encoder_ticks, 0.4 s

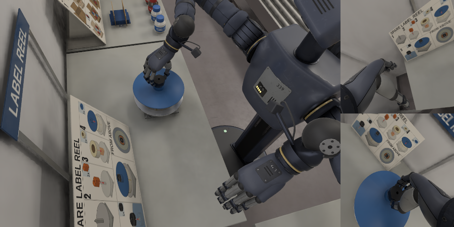R joints 131 72 -116 133 78 -70 57, 443 -250 153, 0 0 -100, 99 12 0, 39, tips 15 21 124, 21 76 125, 4 74 125, -13 69 122, -28 72 109. L joints 122 60 -83 119 89 -93 59, 456 230 284, 0 0 -100, -100 0 0, 96, tips 15 12 123, 21 -106 124, 4 -106 125, -13 -107 122, -28 -104 102. Torso joints 639. Base. Camera 702 268 833, -28 -45 -85, -89 45 6
3544,2862,727,3564,2935,1252,2700,39,15,21,124,21,76,125,4,74,125,-13,69,122,-28,72,109,3439,2732,1101,3407,3064,985,2722,96,15,12,123,21,-106,124,4,-106,125,-13,-107,122,-28,-104,102,639,0,0,2048

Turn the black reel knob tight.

3555,2644,698,3541,2943,991,3321,24,17,38,121,21,68,124,4,69,124,-13,69,122,-28,72,109,3438,2732,1101,3406,3063,986,2721,96,15,12,123,21,-106,124,4,-106,125,-13,-107,122,-28,-104,102,639,0,0,2048
